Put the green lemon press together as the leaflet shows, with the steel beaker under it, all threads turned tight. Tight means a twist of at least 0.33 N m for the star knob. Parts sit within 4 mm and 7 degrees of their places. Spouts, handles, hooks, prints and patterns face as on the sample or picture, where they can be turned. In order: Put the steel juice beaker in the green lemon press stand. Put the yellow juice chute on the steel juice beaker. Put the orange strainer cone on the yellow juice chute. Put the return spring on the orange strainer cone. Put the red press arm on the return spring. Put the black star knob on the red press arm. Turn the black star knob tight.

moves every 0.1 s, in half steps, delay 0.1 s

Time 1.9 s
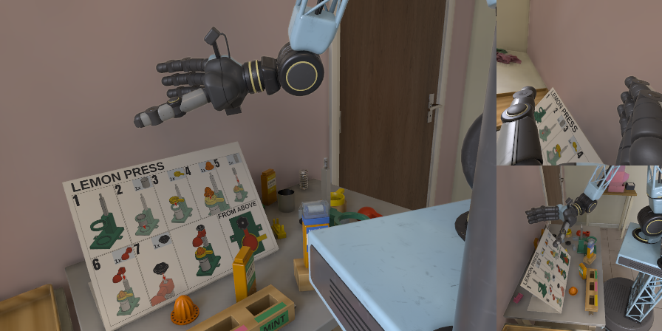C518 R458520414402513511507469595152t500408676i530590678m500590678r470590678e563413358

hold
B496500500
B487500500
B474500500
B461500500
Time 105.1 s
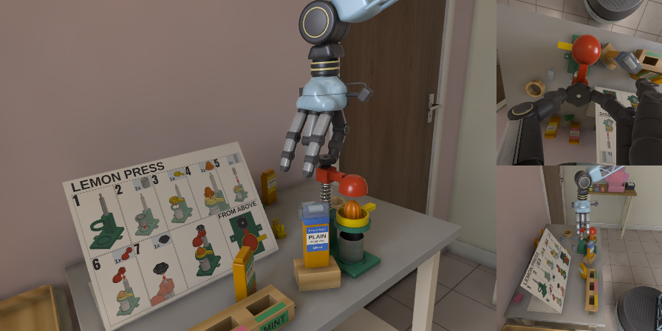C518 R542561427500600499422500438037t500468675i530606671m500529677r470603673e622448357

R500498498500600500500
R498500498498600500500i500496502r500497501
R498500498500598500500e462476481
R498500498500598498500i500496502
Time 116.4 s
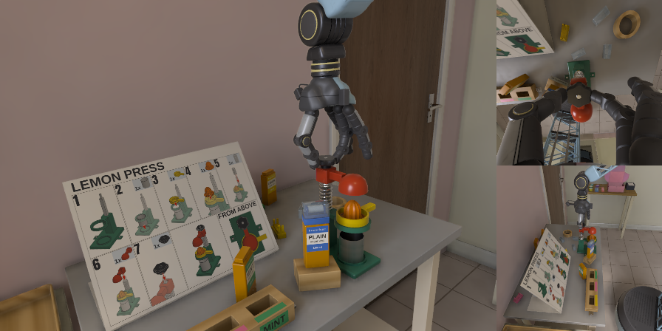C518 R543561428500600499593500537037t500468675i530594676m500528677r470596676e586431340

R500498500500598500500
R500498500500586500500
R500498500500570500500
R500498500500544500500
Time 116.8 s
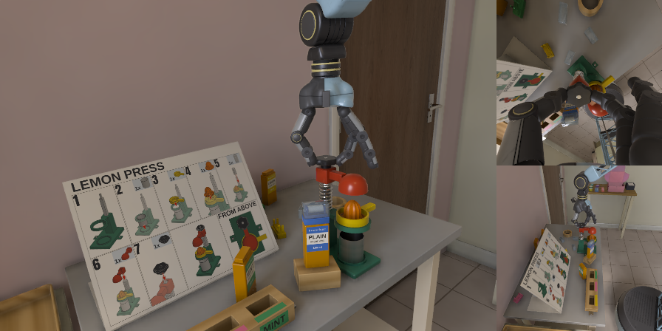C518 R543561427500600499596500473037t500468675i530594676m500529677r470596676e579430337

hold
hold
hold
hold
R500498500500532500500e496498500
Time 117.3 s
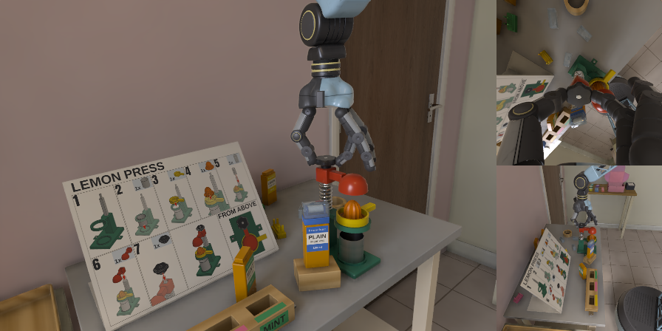C518 R543561427500600499592500461037t500468675i530594676m500529677r470596676e577430337

R500498500500564500500
R500498500500580498500
R500498500500576498500
R500498500500548500500
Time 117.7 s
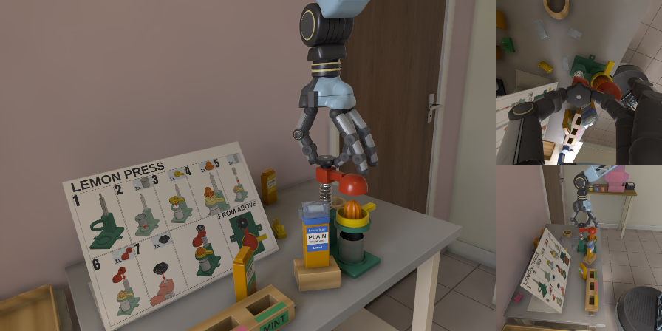C518 R542561427500600499572499431037t500468675i530594676m500529677r470596676e575430336

R500498500500520500500
hold
hold
Rt500523492m500466486
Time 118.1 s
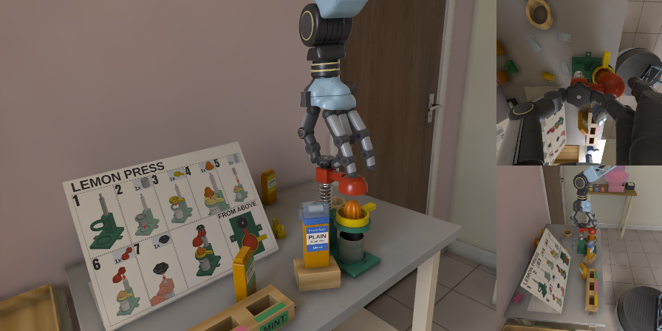C518 R542561427500600499555499417037t500468675i530594676m500529677r470596676e572430335

R500496500t500508498m500488497
Rt500499500m500500501
Rm500501500
Rt500499500
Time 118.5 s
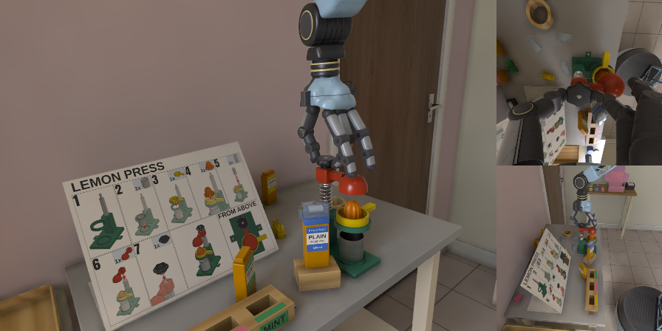C518 R542561427500600499556499417041t500467676i530594676m500531678r470596676e572430335

R500500500500496500500m500500499
R500500500500480500500t500497500m500501499
R502500500500460500500t500493500i500510495m500506500r500510495
R502498500500436502500t500491500i500517491m500509500r500517490e527500507
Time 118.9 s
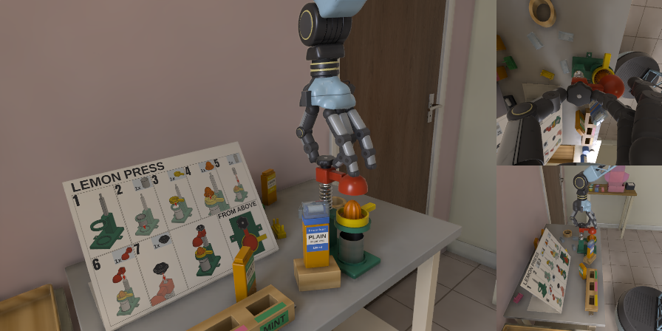C518 R542561427501600499563499422044t500465676i530594676m500532678r470596676e573430335

R502500500500416502500t500494500i500517491m500507500r500517490
R502500500500406502500t500497500i500516490r500515490
R500500500500404500500i500514490m500501500r500513490
R500500500500406500500i500511491r500510492
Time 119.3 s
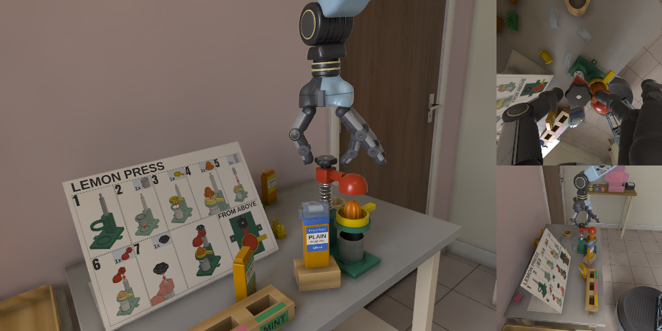C518 R543561428500600499596500470058t500458676i530614665m500540678r470616664e578430337

R500500500500406500500i500507494e535502512
R500500500500404502500i500504496r500505496
R500500500500404502500
R500500500500402502500
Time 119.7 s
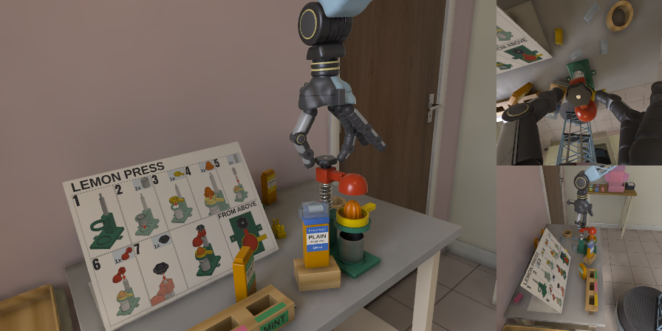C518 R543561428500600499593500537058t500458676i530624658m500540678r470623658e584431339

R500500500500402500500r500502498
R500500500500400500500
R500500500500400500500e538510517
R498500500500402502500
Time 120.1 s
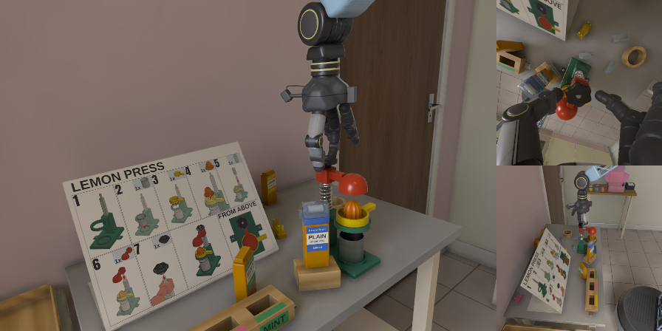C518 R542561428501600499547500589058t500458676i530624657m500540678r470623659e590432342

R500500502500402502500
R500500500498402502500
R500500500500400500500
R500500500500400500500e538516517
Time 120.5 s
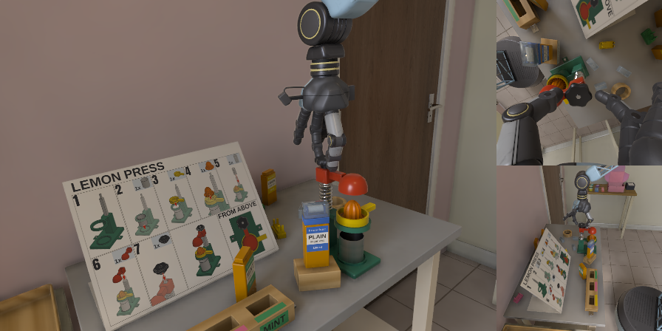C518 R542561428500600499478501598058t500458676i530624657m500540678r470623659e598434345

R500500498500400500500
R500500500500402500500
R500500500500402500500
R498500498498402500500e544522523
